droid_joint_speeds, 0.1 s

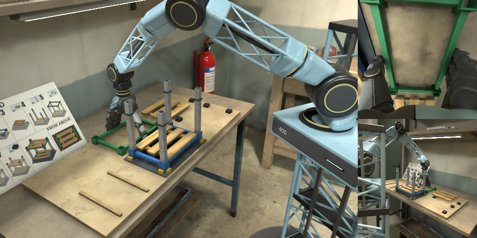R joints 29 56 -29 85 33 48 -12, 571 -568 43, -1 0 -100, 53 -85 0, 152, tips 0 -94 175, 30 90 177, 0 89 177, -30 89 178. Torso joints 565. Base. Camera 831 584 718, -36 -81 -47, -91 41 -2

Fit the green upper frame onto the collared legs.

[-0.02, -0.08, -0.03, 0.01, -0.04, 0.07, 0.02, 0.05, 0.000, 0.000, 0.000, 0.000, 0.000, 0.000, 0.000, 0.000, 0.000, 0.000, 0.000, 0.000, 0.001, 0.000, 0.000, 0.00]
